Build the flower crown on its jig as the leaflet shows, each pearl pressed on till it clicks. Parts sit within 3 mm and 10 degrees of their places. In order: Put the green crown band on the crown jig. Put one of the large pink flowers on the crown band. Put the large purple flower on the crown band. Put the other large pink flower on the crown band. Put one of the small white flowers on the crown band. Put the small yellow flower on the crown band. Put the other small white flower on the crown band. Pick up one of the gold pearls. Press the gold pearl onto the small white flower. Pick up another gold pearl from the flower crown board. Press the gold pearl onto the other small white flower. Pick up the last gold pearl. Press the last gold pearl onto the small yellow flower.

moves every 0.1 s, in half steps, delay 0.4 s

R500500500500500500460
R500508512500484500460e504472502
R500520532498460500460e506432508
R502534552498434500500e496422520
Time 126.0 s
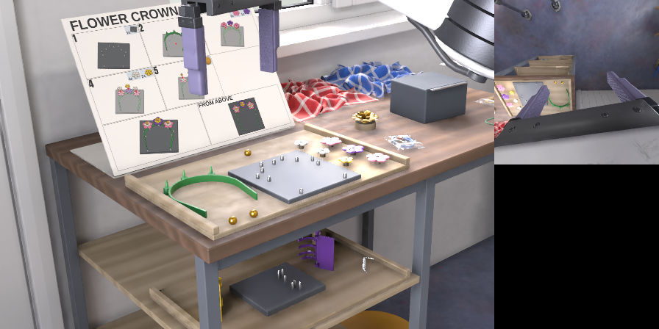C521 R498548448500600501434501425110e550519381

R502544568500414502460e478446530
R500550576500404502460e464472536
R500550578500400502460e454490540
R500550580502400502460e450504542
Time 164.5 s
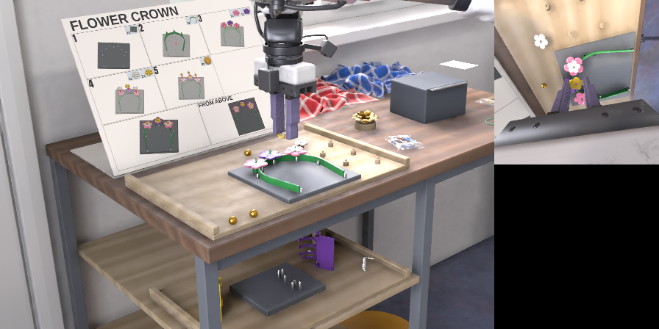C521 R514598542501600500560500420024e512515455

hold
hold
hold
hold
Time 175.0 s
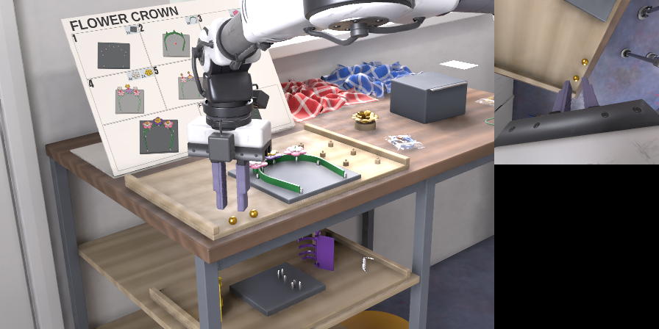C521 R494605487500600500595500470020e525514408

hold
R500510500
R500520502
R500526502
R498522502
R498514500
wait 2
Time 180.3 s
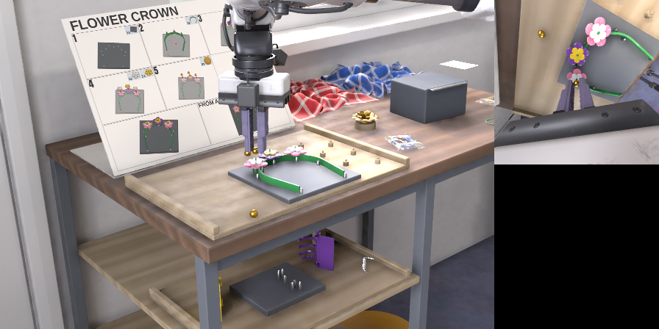C521 R503600532500600500595500470011e512515446

R500504500
R500508500
R500510500
R500510500
R498510500
R498512500
R500512500
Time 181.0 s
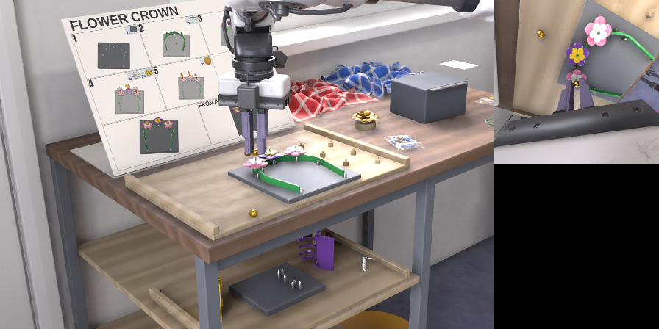C521 R503601532500600500595500470011e512515446

hold
hold
R500512500
R500514500
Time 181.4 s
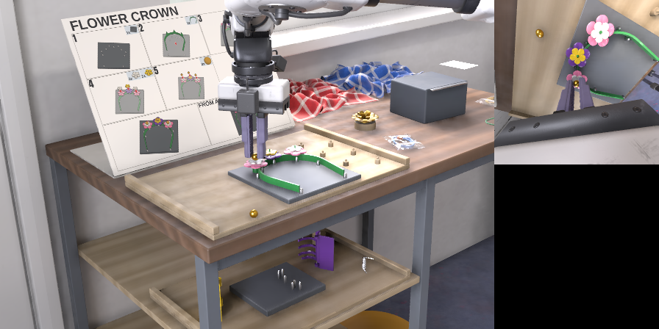C521 R503603533500600500595500470011e512516447

R500518500
R500524498
hold
R500520498
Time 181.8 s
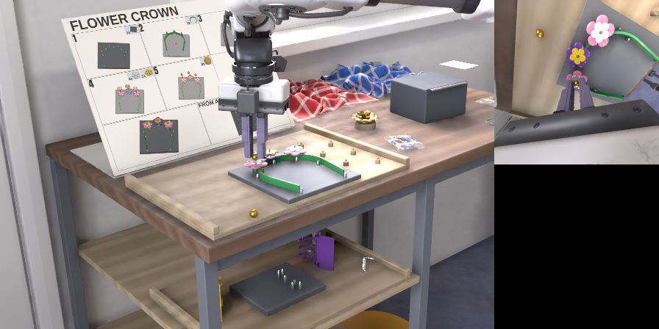C521 R503603533500600500595500470011e512516447

R500512500
R500504500
R500498500
R500496500
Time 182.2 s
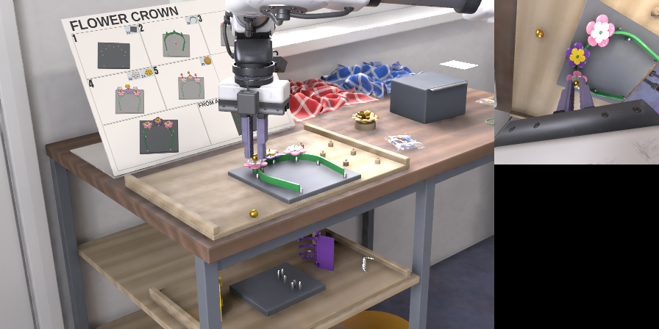C521 R503603533499600501595501470011e512517447

hold
hold
hold
hold
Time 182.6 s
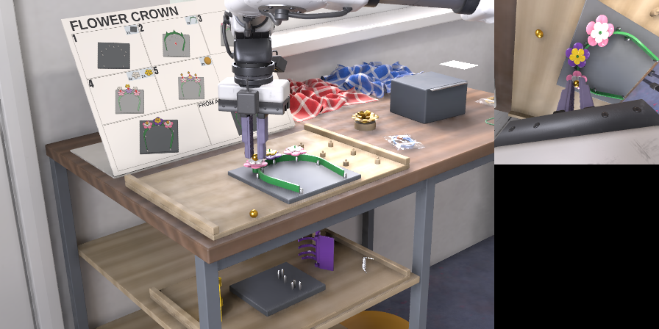C521 R503603533500600500595500470011e512516447

hold
hold
R500502500500502500500
R500504500
R500504500500502500510
R500502500500500500509
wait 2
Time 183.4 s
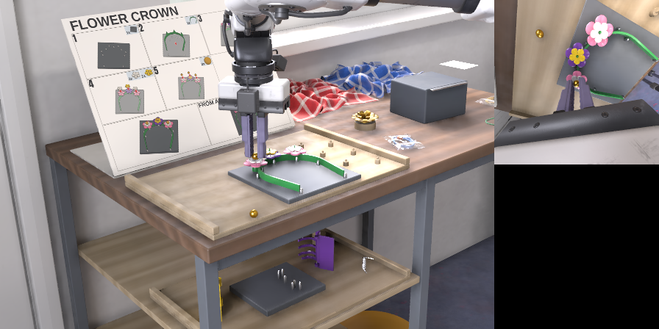C521 R503602533500600500595500470011e512516447

hold
hold
hold
hold
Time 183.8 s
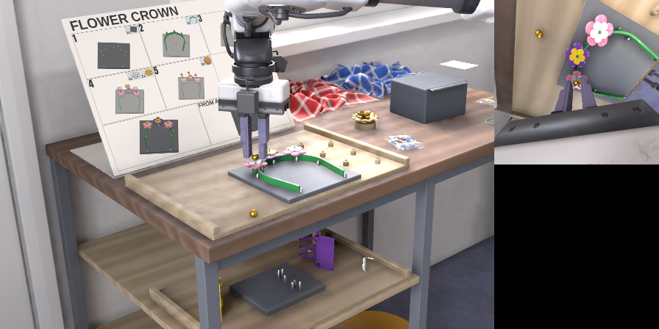C521 R503603533500600500595500470021e512516447

R500480494
R500462480
R498466442
R498486406e518490412
R496504382e526496394
R496508380
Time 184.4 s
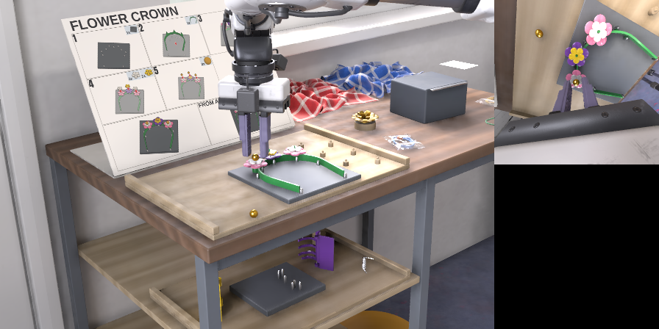C521 R503601532500600500595500469020e512516446

R496512380498498498500
R496518386
R498530416
R498536450500500500500
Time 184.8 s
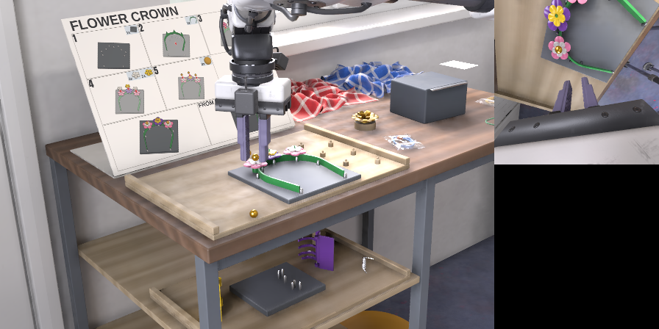C521 R502598513500600500595501470020e515513431

R500528480
hold
hold
hold
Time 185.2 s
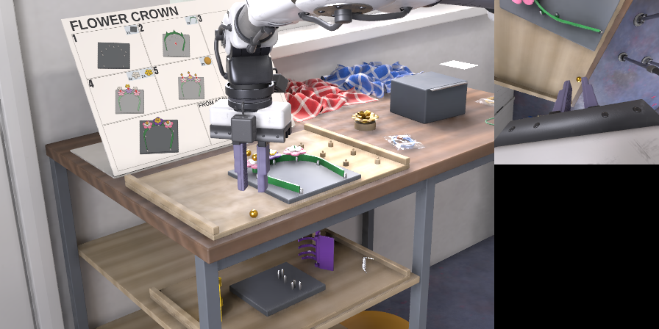C521 R502602494500600500595500470020e523512413

hold
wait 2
R500510500
R500522498
R500528498
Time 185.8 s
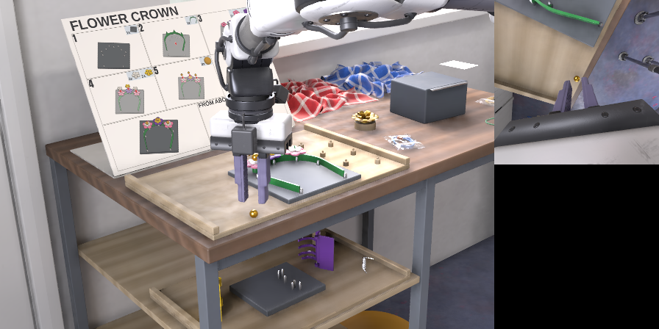C521 R502605492500600500595500470020e523513411

R500522500
R500514500
hold
R500500500
R500498500500500500497
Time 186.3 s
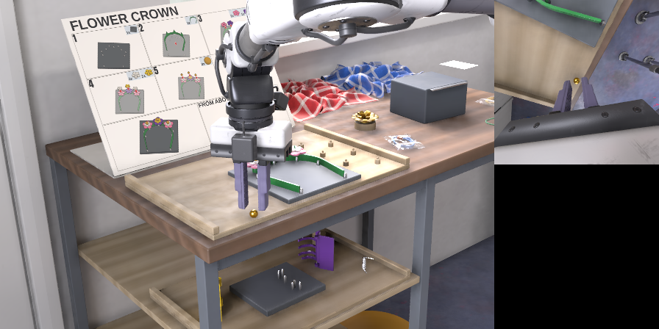C521 R501608492500600500595500470020e523515411

hold
R500500500
R500500500500500500496
hold
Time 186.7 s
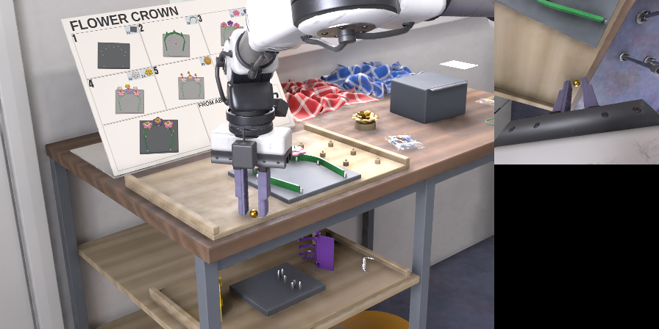C521 R502610492500600500595500470020e523516412

R500500500500500500497
hold
R500500500500500500497
hold
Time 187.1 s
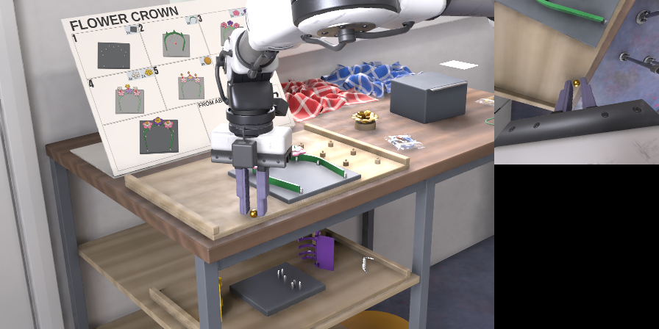C521 R502610492500600500595500470016e523516412

hold
R500500500500500500496
R500504500500500500509
R500508500
hold
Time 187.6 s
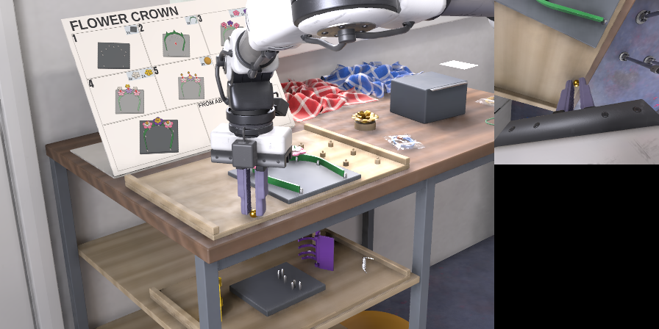C521 R502610492500600500595500470012e523516412

hold
R500504500500500500509
R500504500
hold
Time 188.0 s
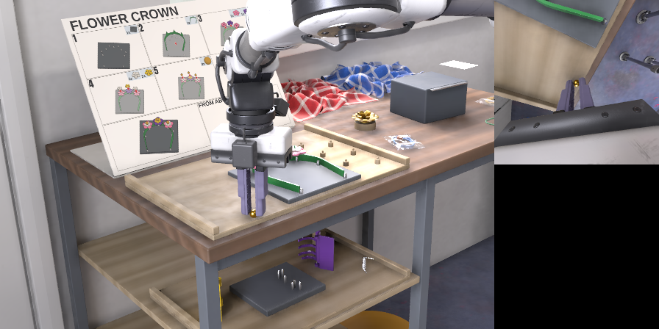C521 R502610492500600500595500470012e522516412

hold
R500486500500500500505
R500468502
R502440506
R506426514
R516436546
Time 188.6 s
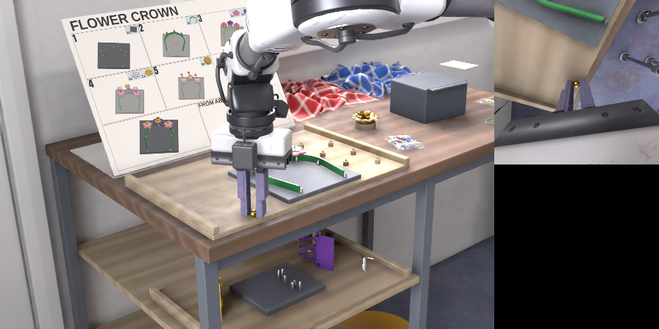C521 R502610492500600500595500470013e522516412

R526464578
R534488600500500500505
R534498602
R536500602
